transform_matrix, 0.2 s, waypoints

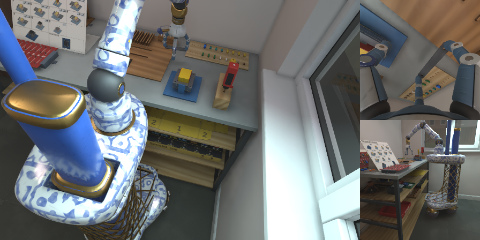R 583 -110 974, 3 1 -100, 99 12 3, 115, tips 0 -71 146, 57 28 148, -55 27 148. Base. Camera -395 -291 1628, 62 6 -78, 22 -97 10
matrix: -0.119 0.992 0.027 0.583 0.993 0.119 0.006 -0.110 0.003 0.027 -1.000 0.974; gripper: 0.115; thumb: 0.000 -0.071 0.146; index: 0.057 0.028 0.148; middle: -0.055 0.027 0.148
base: 0.000 0.000 0.000

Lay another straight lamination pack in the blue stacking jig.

matrix: 0.176 0.984 0.022 0.558 0.982 -0.177 0.062 -0.129 0.065 0.011 -0.998 0.981; gripper: 0.100; index: 0.040 0.025 0.148; middle: -0.037 0.023 0.149
